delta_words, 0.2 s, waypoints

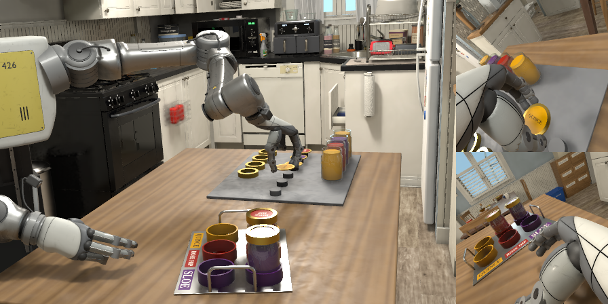R -250 439 1018, 67 47 58, 65 0 -76, 76, tips 11 5 133, 25 97 135, 7 97 135, -11 44 71. L 124 399 1371, 2 100 1, -82 2 -58, 49, tips 13 -19 134, 26 -83 136, 7 -84 136, -11 -44 67. Base. Camera 484, -1 25 97, 100 6 0

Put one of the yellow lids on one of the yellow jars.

R right 0 tipaway 0 open 1t500500500i501500500m500501500r500500500 L right 84 up 47 away 54 cw 5 close 14t500496500i500501500m500501500r500500500 B500500500
